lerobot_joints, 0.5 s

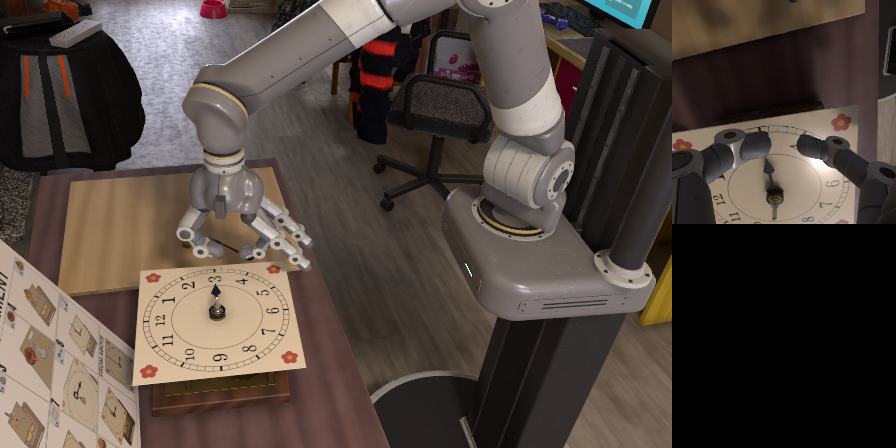R joints -31 25 -37 109 2 63 159, 552 10 966, -3 1 -100, -98 18 3, 24, tips 0 -25 158, 30 124 157, 0 22 160, -30 125 157. Torso joints 736. Base. Camera 568 834 1640, -18 -79 -59, -98 17 7
{"j1.pos": -31.1, "j2.pos": 25.3, "j3.pos": -36.6, "j4.pos": 109.3, "j5.pos": 2.2, "j6.pos": 62.5, "j7.pos": 158.5, "grip.pos": 16, "thumb_x.pos": 0.0, "thumb_y.pos": -24.5, "thumb_z.pos": 157.8, "index_x.pos": 30.3, "index_y.pos": 124.4, "index_z.pos": 156.9, "middle_x.pos": 0.0, "middle_y.pos": 22.4, "middle_z.pos": 159.9, "ring_x.pos": -30.3, "ring_y.pos": 125.0, "ring_z.pos": 156.6, "t1.pos": 735.9, "forward.pos": 0.0, "left.pos": 0.0, "turn_left.pos": 0.0}

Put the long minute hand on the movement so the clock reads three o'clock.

{"j1.pos": -19.1, "j2.pos": 27.7, "j3.pos": -38.7, "j4.pos": 113.6, "j5.pos": 7.9, "j6.pos": 56.8, "j7.pos": 153.2, "grip.pos": 16, "thumb_x.pos": 0.0, "thumb_y.pos": -24.7, "thumb_z.pos": 157.9, "index_x.pos": 30.3, "index_y.pos": 124.0, "index_z.pos": 157.4, "middle_x.pos": 0.0, "middle_y.pos": 23.0, "middle_z.pos": 160.3, "ring_x.pos": -30.3, "ring_y.pos": 124.4, "ring_z.pos": 157.0, "t1.pos": 735.9, "forward.pos": -0.1, "left.pos": 0.0, "turn_left.pos": 0.0}
